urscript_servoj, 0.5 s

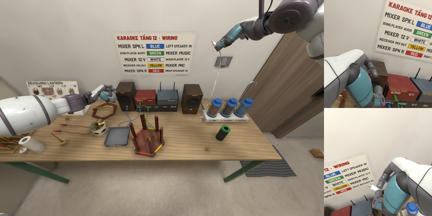R joints 102 70 -73 120 67 -63 99, 676 -252 584, 34 61 -72, 87 -49 0, 0, tips 25 44 133, 28 68 135, 9 55 79. L joints 82 73 -95 105 10 -9 124, 721 319 266, 34 -69 -64, -94 -25 -23, 15, tips 24 -33 133, 26 -83 135, 9 -55 93. Torso joints 560. Base. Head 0 45. Camera 120 0 743, 71 0 -71, 0 -100 0
servoj([1.7798, 1.2257, -1.2691, 2.0918, 1.1722, -1.1041, 1.7316]) # right
rq_move(255) # right
set_thumb([0.025, 0.044, 0.133]) # right
set_index([0.028, 0.068, 0.135]) # right
set_middle([0.009, 0.055, 0.079]) # right
servoj([1.4253, 1.2802, -1.6592, 1.8392, 0.1704, -0.1515, 2.1722]) # left
rq_move(223) # left
set_thumb([0.024, -0.033, 0.133]) # left
set_index([0.026, -0.083, 0.135]) # left
set_middle([0.009, -0.055, 0.093]) # left
set_torso([0.560])
set_base([0.000, 0.000, 0.0000])
set_head([-0.0014, 0.7844])

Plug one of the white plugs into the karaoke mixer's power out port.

servoj([1.7306, 1.2279, -1.3284, 2.1133, 1.1054, -1.0538, 1.7278]) # right
set_thumb([0.026, 0.057, 0.127]) # right
set_index([0.031, 0.054, 0.125]) # right
servoj([0.9897, 1.2188, -1.2211, 1.6024, 0.0168, 0.1818, 2.1308]) # left
set_thumb([0.024, -0.034, 0.133]) # left
set_index([0.025, -0.084, 0.135]) # left
set_base([0.000, 0.000, 0.0002])
set_head([-0.0025, 0.7844])
